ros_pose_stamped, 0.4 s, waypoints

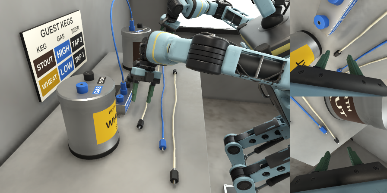R 563 -465 177, 23 -39 -89, 89 -28 35, 55. L 609 147 86, 12 39 -91, -86 -41 -29, 55. Base. Camera 481 885 546, 13 -85 -51, -99 -15 1
right_pose: {position: {x: 0.5631, y: -0.4653, z: 0.1771}, orientation: {x: 0.800, y: 0.554, z: -0.015, w: 0.231}}
right_gripper: {position: 0.0548}
left_pose: {position: {x: 0.6093, y: 0.1470, z: 0.0861}, orientation: {x: -0.838, y: 0.503, z: 0.048, w: 0.204}}
left_gripper: {position: 0.0548}
base: {forward: 0.0000, left: 0.0000, turn_left: 0.000}

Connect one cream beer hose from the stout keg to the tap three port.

right_pose: {position: {x: 0.5657, y: -0.5084, z: 0.1183}, orientation: {x: 0.669, y: 0.672, z: -0.144, w: 0.281}}
left_pose: {position: {x: 0.6053, y: 0.1859, z: 0.0802}, orientation: {x: -0.728, y: 0.613, z: 0.178, w: 0.251}}
